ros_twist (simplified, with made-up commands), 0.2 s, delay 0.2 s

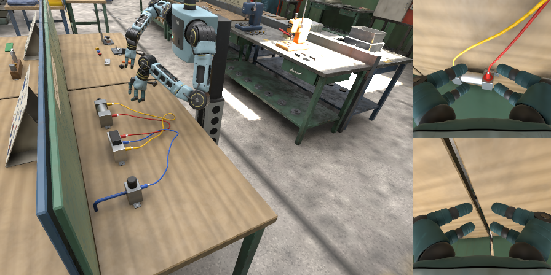R 341 -336 124, 22 -8 -97, 18 98 -4, 26, tips 19 -21 109, 19 21 109, -19 20 109, -19 -20 109. L 381 89 124, 35 -17 -92, -4 98 -20, 42, tips 19 29 114, 19 -29 113, -19 -29 113, -19 29 113. Base. Camera 528 1269 757, -36 -71 -60, -91 40 8

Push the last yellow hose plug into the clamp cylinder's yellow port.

finished: true
